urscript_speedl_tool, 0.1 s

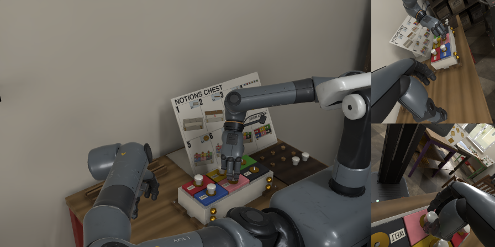R 154 816 1092, 0 100 -1, -22 -1 -97, 20, tips 17 26 123, 25 62 125, 6 63 124, -14 43 57. L -113 727 844, 0 100 1, -43 0 -90, 66, tips 17 -6 124, 27 -88 125, 6 -88 125, -13 -40 67. Base. Camera 936, 0 50 87, 100 0 0

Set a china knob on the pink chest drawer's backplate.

speedl(in_tool([0.001, -0.001, 0.009, 0.00, 0.00, 0.00]), a=5) # right
rq_move(239) # right
set_thumb([0.000, 0.000, 0.000]) # right
set_index([0.000, 0.000, 0.000]) # right
set_middle([0.000, 0.000, 0.000]) # right
set_ring([0.000, 0.000, 0.000]) # right
speedl(in_tool([0.000, 0.000, 0.000, 0.00, 0.00, 0.00]), a=5) # left
rq_move(80) # left
set_thumb([0.000, 0.000, 0.000]) # left
set_index([0.000, 0.000, 0.000]) # left
set_middle([0.000, 0.000, 0.000]) # left
set_ring([0.000, 0.000, 0.000]) # left
set_base([0.000, 0.000, 0.00])
